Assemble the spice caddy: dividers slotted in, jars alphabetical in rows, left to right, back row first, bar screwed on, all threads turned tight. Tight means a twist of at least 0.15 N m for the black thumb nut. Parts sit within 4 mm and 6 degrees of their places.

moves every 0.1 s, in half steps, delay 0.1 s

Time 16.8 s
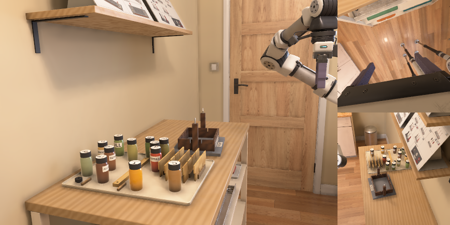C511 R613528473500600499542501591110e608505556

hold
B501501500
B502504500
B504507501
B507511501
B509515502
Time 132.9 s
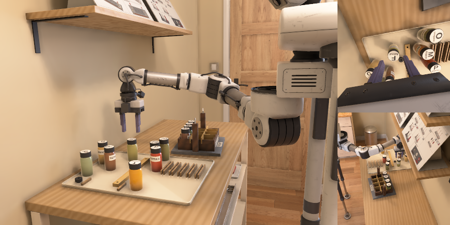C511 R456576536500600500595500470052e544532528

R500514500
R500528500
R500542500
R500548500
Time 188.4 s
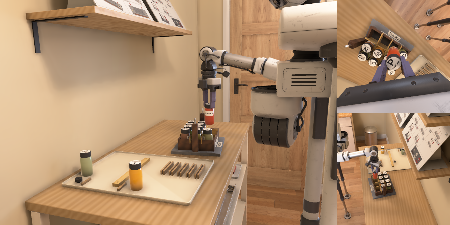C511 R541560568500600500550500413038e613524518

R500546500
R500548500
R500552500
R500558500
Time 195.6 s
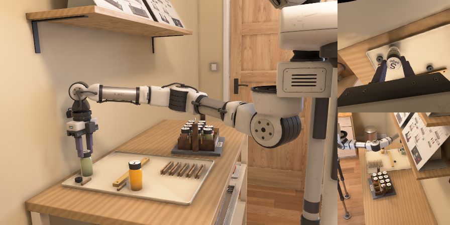C511 R418587501500600500544500590038e507539509

R500500500500500500490
R500500500500500500490
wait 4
R500476500
R504450502
R515432508500502500500
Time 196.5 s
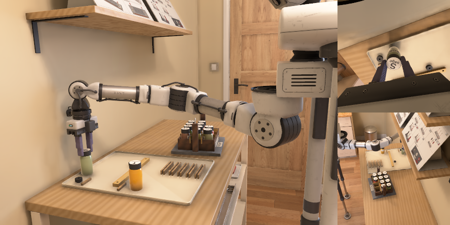C511 R418584501500600500544500590038e507538508

R529432520500504500500
R555450535500508500500
R579468548500512500500
R593478558500516500500
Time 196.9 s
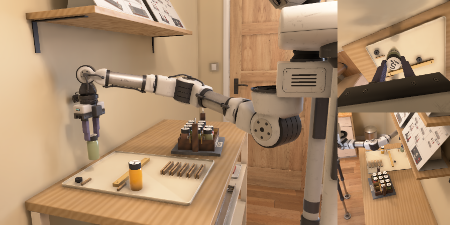C511 R426572507500600500548500588038e513532512

R594480560499516498500
R595482558499514498500
R595484558500514500500e596478537
R597484560500514500500e597468529
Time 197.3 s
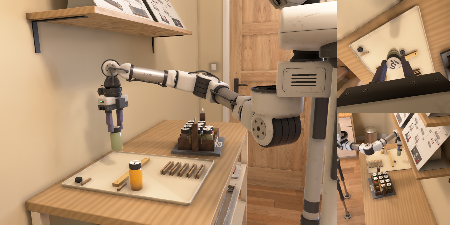C511 R446568519500600500557500582038e532530523

R595482558499516498500e596474522
R595482558499516498500
R595484558502514499500
R594482560502514499500
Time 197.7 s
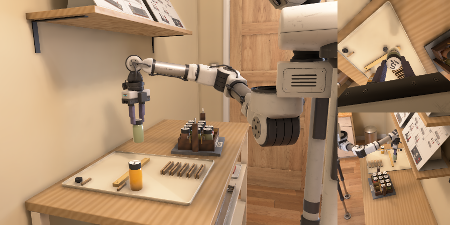C511 R466565532500600500566500575038e552525529

R593482558499514498500
R593482558499514498500
R595484558500514500500
R595482558500516500500
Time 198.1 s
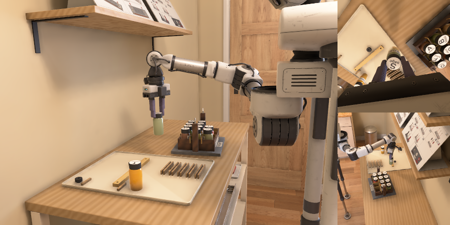C511 R486561544500600500573500568038e570524530

R594484560500516500500
R593488558500514500500
R594492560500514500500
R595494558499514498500
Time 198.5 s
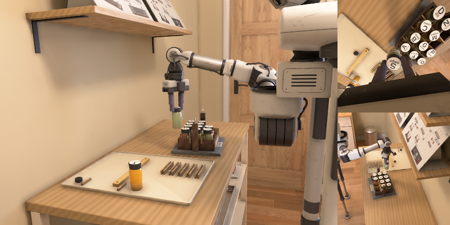C511 R506558557499600500580501560038e587525528

R595498558500516497500
R594500560502516499500
R594500560500514500500e550486476
R591500557500514500500e545474473
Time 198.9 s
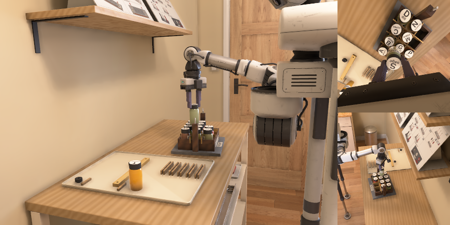C511 R526558570500600500586500550038e599526525

R586498553502514499500e536482478
R569500542500510500500e525498487
R547502528500506500500
R523502515
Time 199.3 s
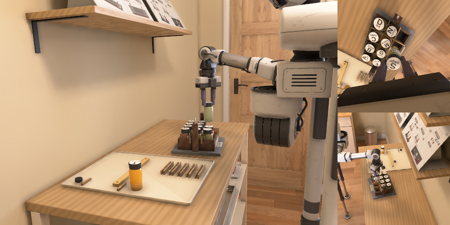C511 R542558580500600499590501543038e607523521

R507500505502502499500
hold
hold
hold
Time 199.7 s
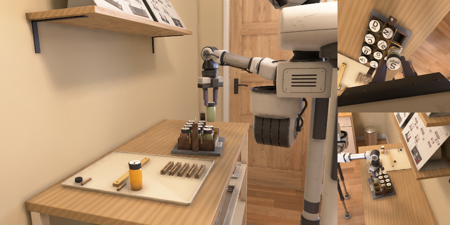C511 R544559581500600500591500542038e608523520

R500518500
R502536499
R502548499
R500548500498500501500
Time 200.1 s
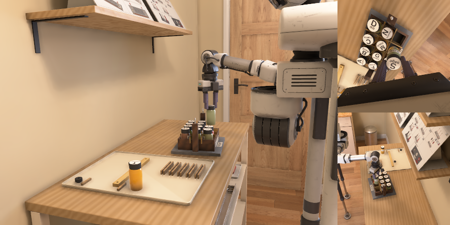C511 R544564581500600500591500542038e609525521

R500548500
R500552500
R500556500
R500558500
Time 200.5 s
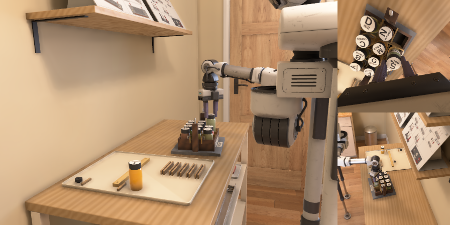C511 R544575581500600500591500542038e611530521

R500548500
R500534500
R500518500
R500508500
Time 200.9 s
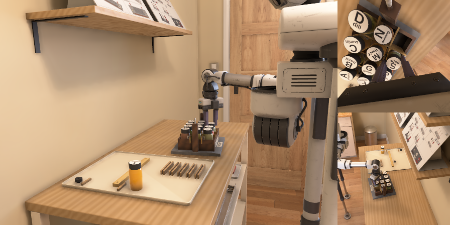C511 R544584581500600500591500542038e612535522

R500504500
hold
hold
R500502500500500500514
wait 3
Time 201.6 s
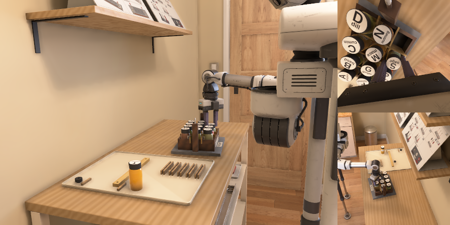C511 R544584581500600500591500542038e612536522

hold
hold
hold
hold
R499476498
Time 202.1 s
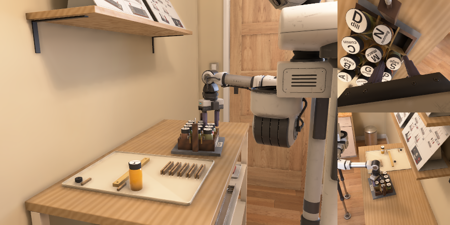C511 R544585581500600500591500542052e612536522

R496450495
R486434480502506499500
R474432462500512500500
R457442439500520500500
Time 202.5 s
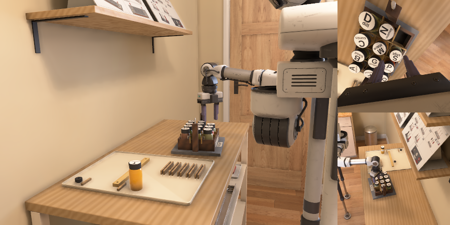C511 R542574578500600500592500539052e611532521

R446454423499524498500
R441462414499526498500
R440468412500526500500
R439480411500528500500
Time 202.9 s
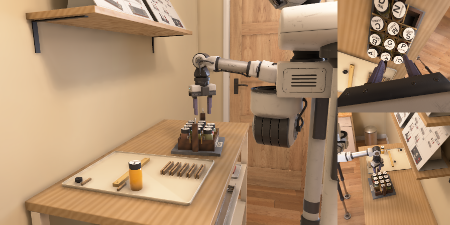C511 R531565562500600500597500523052e610524520

R436490410498528501500e477466498
R435502409498528501500e473470502
R436508407500528500500e467474504
R436510407500528500500e460494515
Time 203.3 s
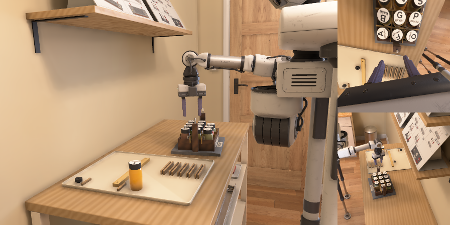C511 R518563543500600500600500503052e605517520

R436508407498528501500e454510523
R437510409498528501500
R436510410500528500500e440498519
R435508409500528500500e431502521
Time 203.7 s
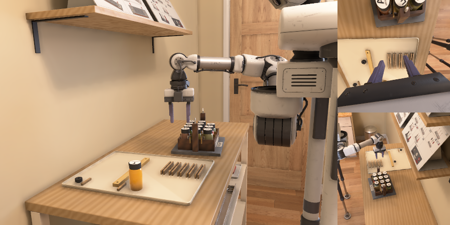C511 R504565523500600501598500482052e596516523

R435510409498528501500e426500517
R436510410498530501500e419508518
R437510409500530500500e414504512
R437508409500528500500e407508510
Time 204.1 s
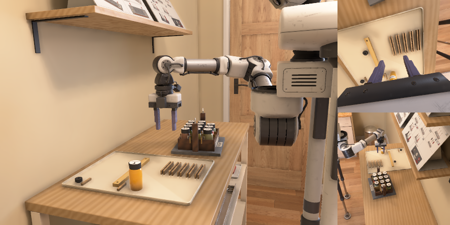C511 R490567503500600500592500462052e580516527

R437508409500528500500e402508504
R436508410498528501500e400504495
R436510410498528501500e397514492
R438514413501526502500e399512485
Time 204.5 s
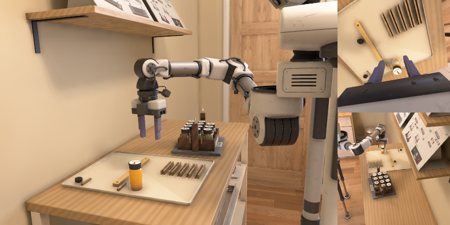C511 R477569484500600500583500444052e559517527

R445520421501524502500
R461526444498518501500
R477530470498510501500
R492522491
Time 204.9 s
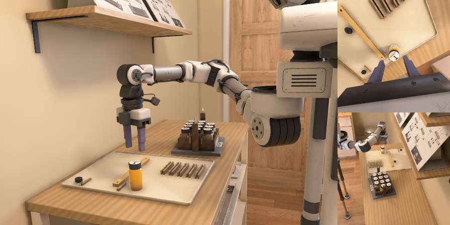C511 R467573470500600500573500432052e541518523

hold
R500500500
hold
R500500500
hold
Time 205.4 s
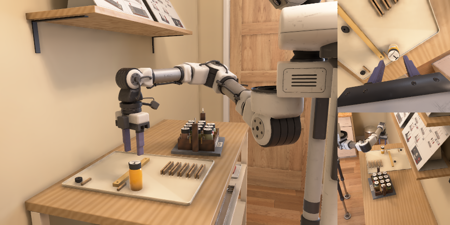C511 R466575469500600500573500431052e539519523

hold
R500514500
R501530502
R501544502
R501548502500502500500
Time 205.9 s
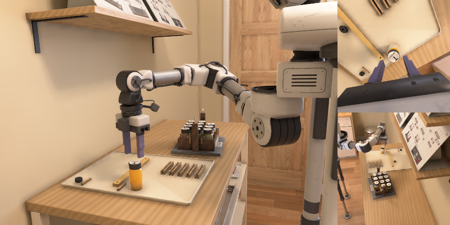C511 R467578469500600500573500431052e539521523

R500540500
R500528500
R500514500
hold
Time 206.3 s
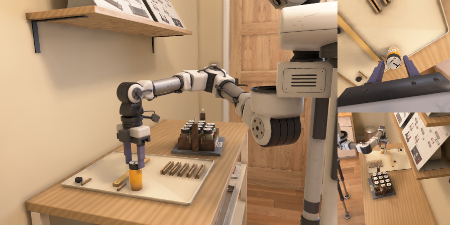C511 R467587469500600500572500431052e538524524

R500500500
hold
R500500500500500500460
R500500500500500500460
R500500500500500500460
hold
